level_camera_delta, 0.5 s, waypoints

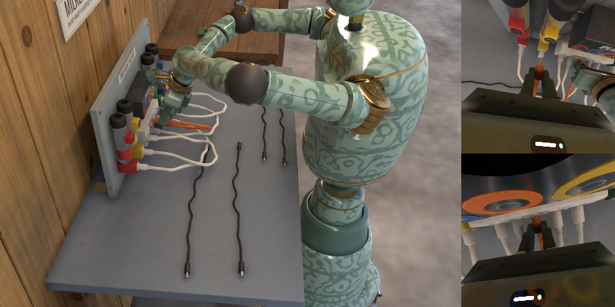R -229 901 1256, -41 91 4, 8 -1 100, 15. L -189 765 1089, -42 91 4, 9 0 100, 15. Base. Camera 983, 1 64 77, 100 -1 0

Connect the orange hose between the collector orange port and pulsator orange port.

R487501501500500501485 L497502500500500500485 B501500500
